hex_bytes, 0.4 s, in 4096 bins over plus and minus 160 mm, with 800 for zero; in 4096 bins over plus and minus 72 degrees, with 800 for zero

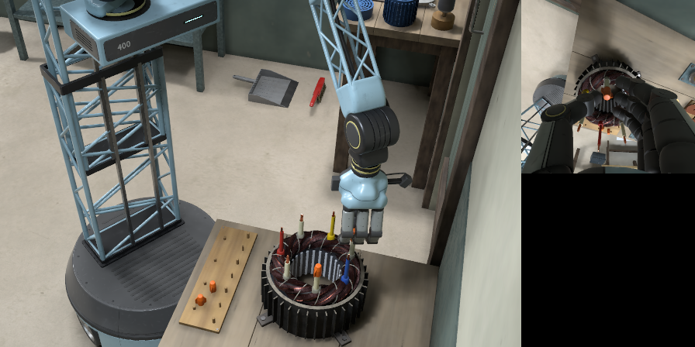R 214 1097 1007, -1 100 -1, 3 0 -100, 21, tips 0 -23 175, 30 21 178, 0 22 178, -30 20 178. Base. Camera 2140, 0 68 73, 100 -1 0

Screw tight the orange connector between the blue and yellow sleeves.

804802865805805657EDA8008438018007AC8018007A48028007C4801800800800
